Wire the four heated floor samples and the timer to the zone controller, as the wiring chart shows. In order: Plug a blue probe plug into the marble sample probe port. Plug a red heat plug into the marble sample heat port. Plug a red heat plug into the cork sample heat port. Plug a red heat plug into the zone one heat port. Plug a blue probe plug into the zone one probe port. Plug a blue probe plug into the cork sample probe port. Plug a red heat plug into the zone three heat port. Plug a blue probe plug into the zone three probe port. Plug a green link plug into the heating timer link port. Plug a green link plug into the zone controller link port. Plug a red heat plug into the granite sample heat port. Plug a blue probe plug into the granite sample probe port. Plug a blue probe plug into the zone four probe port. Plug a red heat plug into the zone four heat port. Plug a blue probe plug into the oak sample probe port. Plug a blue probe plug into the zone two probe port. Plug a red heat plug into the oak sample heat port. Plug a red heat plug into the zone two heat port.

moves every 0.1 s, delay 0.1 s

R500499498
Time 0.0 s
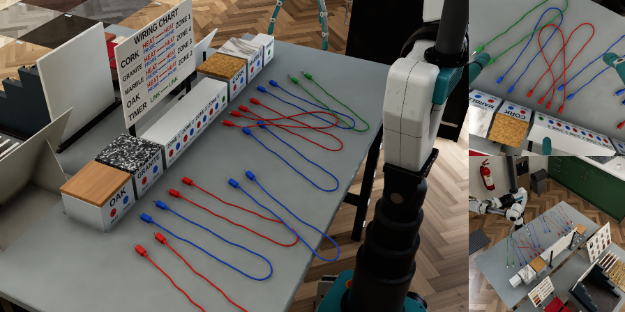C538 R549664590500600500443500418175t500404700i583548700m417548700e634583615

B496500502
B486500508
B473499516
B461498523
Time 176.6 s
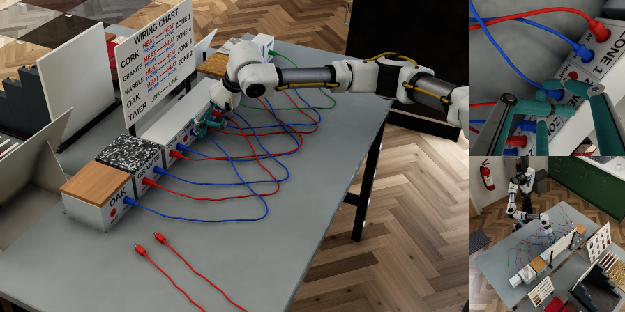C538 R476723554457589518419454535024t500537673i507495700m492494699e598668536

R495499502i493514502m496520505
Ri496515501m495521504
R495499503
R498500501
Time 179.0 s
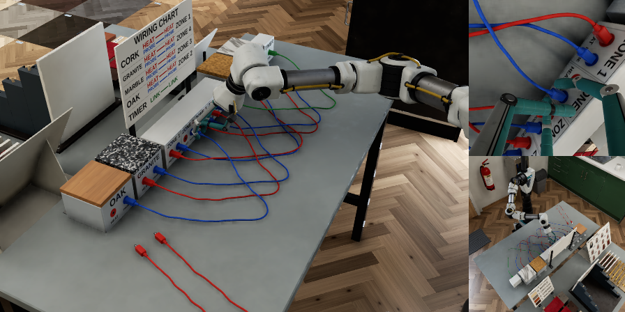C538 R478724553457588519419453535037t500537673i517509700m484509699e601669537

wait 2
R504490495
R505483489500501500500
R501478473500503500500
R494480457500505499500e485497495
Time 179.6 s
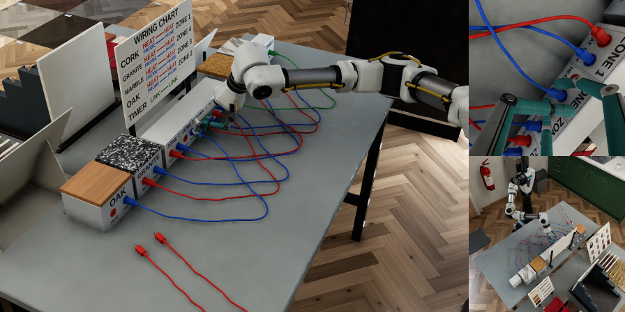C538 R479721551457588519419453535038t500537673i517509700m483509700e601668537

R487484443500506499500e475499491
R483486437500506499500
R482489434500507500500
R481488434500507500500
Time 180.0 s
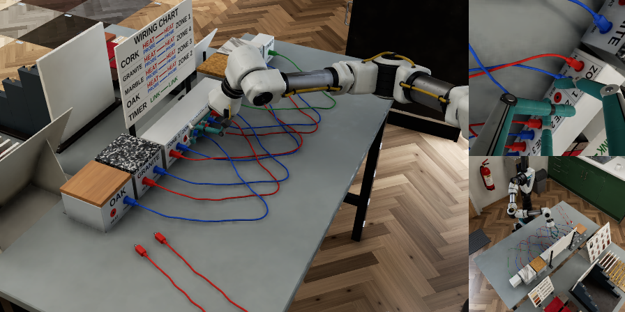C538 R474716532459588522422453541038t500537673i517509700m483509700e591668533

R481491434500508500500
R481492434500508500500e458503473
R482495433500507499500e458502470
R482496433500507499500e458502467
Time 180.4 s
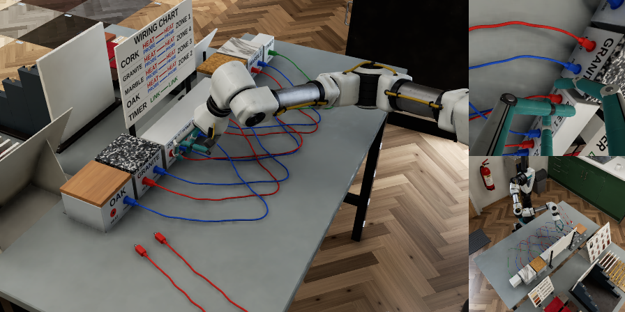C538 R467713510461589525426453548038t500537673i517509700m483509700e576670524

R482499433500507500500e458503464
R481501434500508500500
R481502434500508500500
R481502434500507500500
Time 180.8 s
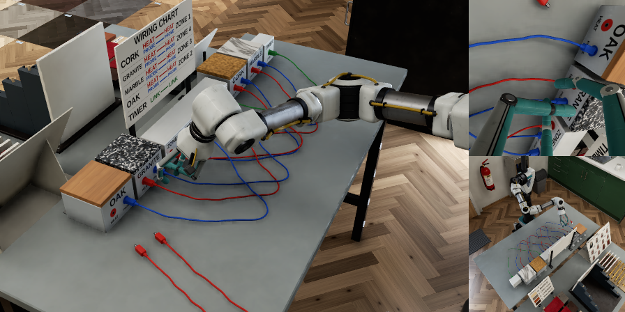C538 R462713490463589528429454554038t500537673i517509700m483509700e565671514

R482504433500507500500e464501451
R482505434500507500500e466499449
R483506438500507500500e470499448
R484506443500506500500e475499450
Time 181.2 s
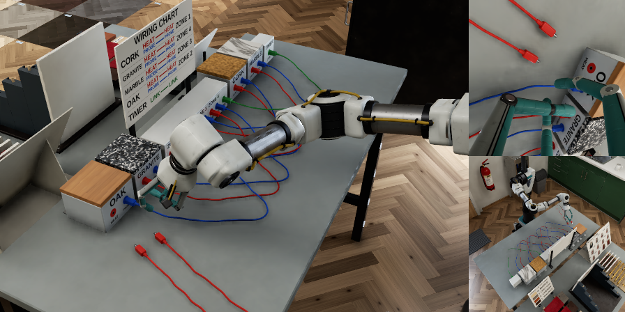C538 R454715464467589531435455561038t500537673i517509700m483509700e549671492

R487504454500505500500
R491503467
R496501481500502501500
hold
